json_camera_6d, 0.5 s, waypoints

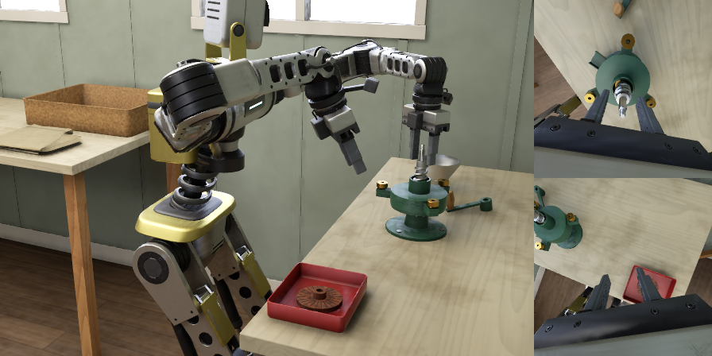R 171 -30 1216, 42 84 36, 16 32 -93, 46. L 375 -50 1512, -1 95 32, 50 28 -82, 48. Base. Camera 1425, 0 -95 -32
{"right": {"position": [0.171, -0.030, 1.216], "rotation": [0.895, -0.445, 0.001, 0.159, 0.318, -0.935], "gripper": 0.046}, "left": {"position": [0.375, -0.050, 1.512], "rotation": [0.867, -0.153, 0.474, 0.498, 0.277, -0.822], "gripper": 0.048}, "base": [0.000, 0.000, 0.000]}

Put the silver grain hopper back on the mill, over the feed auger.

{"right": {"position": [0.171, -0.030, 1.216], "rotation": [0.895, -0.445, 0.001, 0.159, 0.318, -0.935], "gripper": 0.046}, "left": {"position": [0.445, -0.083, 1.594], "rotation": [0.464, -0.276, 0.842, 0.886, 0.149, -0.440], "gripper": 0.024}, "base": [0.000, 0.000, 0.000]}
